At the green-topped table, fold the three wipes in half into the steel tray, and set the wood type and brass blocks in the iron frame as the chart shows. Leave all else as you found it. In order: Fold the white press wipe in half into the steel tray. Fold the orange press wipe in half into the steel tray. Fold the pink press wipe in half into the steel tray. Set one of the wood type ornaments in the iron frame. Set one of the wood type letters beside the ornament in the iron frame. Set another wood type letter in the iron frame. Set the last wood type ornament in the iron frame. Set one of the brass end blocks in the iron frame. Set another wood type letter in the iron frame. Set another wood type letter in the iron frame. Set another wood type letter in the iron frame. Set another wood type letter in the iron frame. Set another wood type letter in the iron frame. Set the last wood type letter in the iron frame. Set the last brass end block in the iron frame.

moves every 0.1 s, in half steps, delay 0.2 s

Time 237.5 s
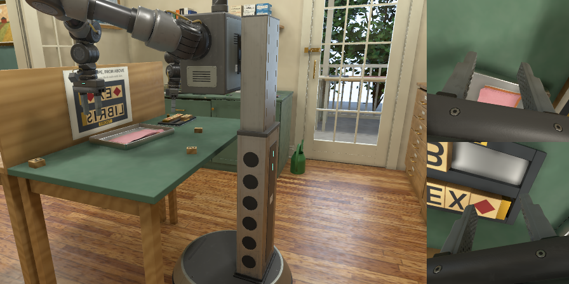C516 R442580666491600500506500400052e489487704 L388557524500600500409500541051e392462469

R480496474501540504500e467492482
R480496474500540502500
R480496474501542504503
R481496476501542504500
R483496476501542504500
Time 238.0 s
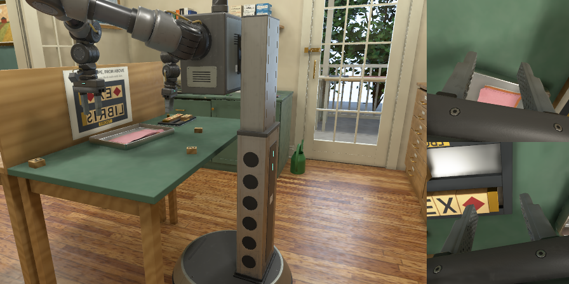C516 R437579660489599504471500404054e481486699 L388557524500600500409500541051e392462469

R481496476500542502500
R481496476502542502500e460488471
R481496476502542502500e457482465
R482496474503542504500e454474460
R482496474503542504500e456472459
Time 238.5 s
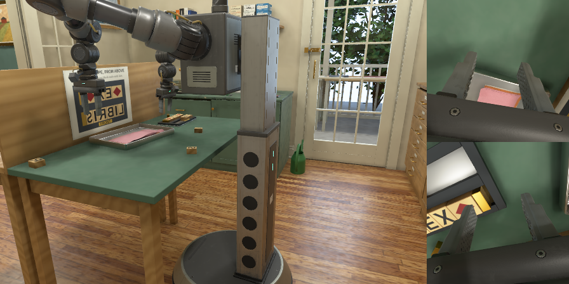C516 R433578655488599509440500420055e472485693 L388557524500600500409500541051e392462469

R483496478503540504500e460476461
R485496482502532502500e470488470
R490496485502524502500
R495498493500514500500
R500500498500506500500
